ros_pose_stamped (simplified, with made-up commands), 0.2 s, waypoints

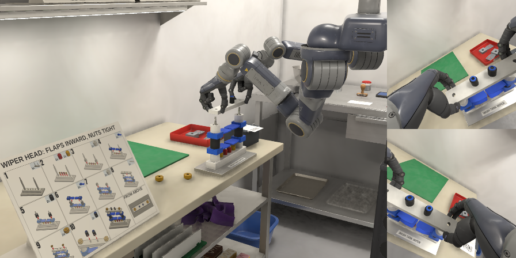R 520 -152 1118, 0 18 -98, 100 -1 -1, 35, tips 15 19 124, 24 69 125, 7 70 125, -10 43 56, -22 42 51. L 520 33 1118, 0 -17 -99, -100 1 0, 35, tips 15 -20 124, 24 -70 125, 7 -70 125, -10 -43 56, -22 -42 51. Base. Camera -304 1421 1509, 53 -80 -28, -83 -55 0
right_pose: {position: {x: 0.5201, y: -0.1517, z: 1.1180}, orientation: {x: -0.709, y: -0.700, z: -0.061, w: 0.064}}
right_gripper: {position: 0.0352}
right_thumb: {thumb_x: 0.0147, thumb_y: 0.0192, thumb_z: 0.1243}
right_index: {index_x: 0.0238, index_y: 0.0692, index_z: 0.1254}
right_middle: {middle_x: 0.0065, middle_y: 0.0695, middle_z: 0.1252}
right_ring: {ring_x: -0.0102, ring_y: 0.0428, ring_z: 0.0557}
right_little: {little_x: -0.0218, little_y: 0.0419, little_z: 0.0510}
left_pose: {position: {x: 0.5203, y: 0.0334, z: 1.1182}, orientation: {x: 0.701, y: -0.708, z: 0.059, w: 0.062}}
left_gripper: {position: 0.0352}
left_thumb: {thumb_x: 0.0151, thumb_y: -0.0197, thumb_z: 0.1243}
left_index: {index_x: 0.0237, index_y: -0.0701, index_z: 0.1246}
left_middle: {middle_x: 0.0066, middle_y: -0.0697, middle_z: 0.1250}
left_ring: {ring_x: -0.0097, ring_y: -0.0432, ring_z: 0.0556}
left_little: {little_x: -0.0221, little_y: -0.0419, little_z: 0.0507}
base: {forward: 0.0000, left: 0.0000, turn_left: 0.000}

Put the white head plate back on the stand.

right_pose: {position: {x: 0.5231, y: -0.1553, z: 1.1112}, orientation: {x: -0.705, y: -0.703, z: -0.061, w: 0.064}}
right_gripper: {position: 0.0202}
right_thumb: {thumb_x: 0.0173, thumb_y: 0.0343, thumb_z: 0.1213}
right_index: {index_x: 0.0233, index_y: 0.0618, index_z: 0.1236}
right_middle: {middle_x: 0.0063, middle_y: 0.0629, middle_z: 0.1232}
right_ring: {ring_x: -0.0105, ring_y: 0.0423, ring_z: 0.0561}
right_little: {little_x: -0.0212, little_y: 0.0412, little_z: 0.0514}
left_pose: {position: {x: 0.5225, y: 0.0293, z: 1.1115}, orientation: {x: 0.701, y: -0.707, z: 0.061, w: 0.061}}
left_gripper: {position: 0.0205}
left_thumb: {thumb_x: 0.0159, thumb_y: -0.0344, thumb_z: 0.1213}
left_index: {index_x: 0.0232, index_y: -0.0643, index_z: 0.1232}
left_middle: {middle_x: 0.0063, middle_y: -0.0619, middle_z: 0.1224}
left_ring: {ring_x: -0.0098, ring_y: -0.0434, ring_z: 0.0554}
left_little: {little_x: -0.0218, little_y: -0.0419, little_z: 0.0507}
base: {forward: -0.0001, left: -0.0001, turn_left: 0.000}
